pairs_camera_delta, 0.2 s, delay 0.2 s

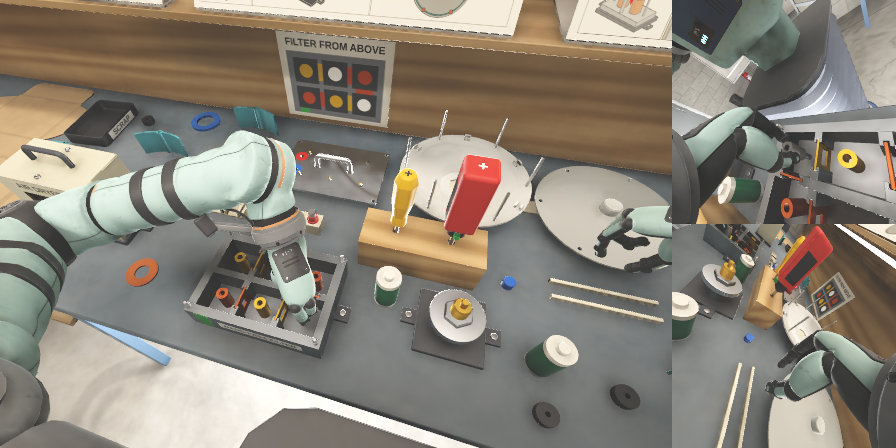R 374 46 440, 4 59 80, -72 -54 43, 12, tips 12 22 105, 13 57 106, 6 36 62. L -50 117 460, 3 60 80, -48 -69 54, 4, tips 13 -28 105, 13 -53 105, 6 -38 53. Base. Head 17 46. Camera 1350, -4 -59 -80

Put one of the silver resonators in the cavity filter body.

R: position x=+0 y=+0 z=+0 rotation rx=+0.0 ry=+0.0 rz=+0.1 grip=-1 thumb thumb_x=+0 thumb_y=+0 thumb_z=+0 index index_x=+0 index_y=+0 index_z=+0 middle middle_x=+0 middle_y=+0 middle_z=+0 | L: position x=+0 y=+5 z=+6 rotation rx=-1.0 ry=+0.8 rz=-0.5 grip=-4 thumb thumb_x=+1 thumb_y=-11 thumb_z=-3 index index_x=+1 index_y=+11 index_z=-3 middle middle_x=+0 middle_y=+1 middle_z=+1 | head pan=+0.1 tilt=+0.0
